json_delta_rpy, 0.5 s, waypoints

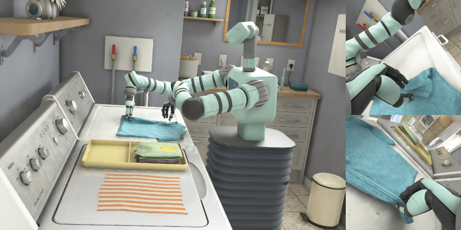R 591 -90 16, -1 -7 -100, 17 98 -7, 0, tips 14 35 103, 18 47 105, 4 48 104. L 398 -58 36, 4 -9 -100, -47 88 -10, 22, tips 12 -22 104, 18 -57 105, 4 -57 105. Base. Camera 578 1731 529, -11 -96 -26, -99 9 8

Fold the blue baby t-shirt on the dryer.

{"right": {"thumb": {"thumb_x": 0.1, "thumb_y": 10.4, "thumb_z": -4.5}, "index": {"index_x": -0.9, "index_y": -9.9, "index_z": -4.0}, "middle": {"middle_x": 0.2, "middle_y": -3.9, "middle_z": -1.9}}, "left": {"position": {"x": -2.1, "y": -4.4, "z": 2.6}, "rotation": {"roll": 1.4, "pitch": 0.4, "yaw": 6.7}, "grip": 0.59, "thumb": {"thumb_x": 0.0, "thumb_y": 13.0, "thumb_z": 0.0}, "index": {"index_x": -0.4, "index_y": -13.1, "index_z": 0.0}, "middle": {"middle_x": 0.0, "middle_y": -12.4, "middle_z": 0.1}}}
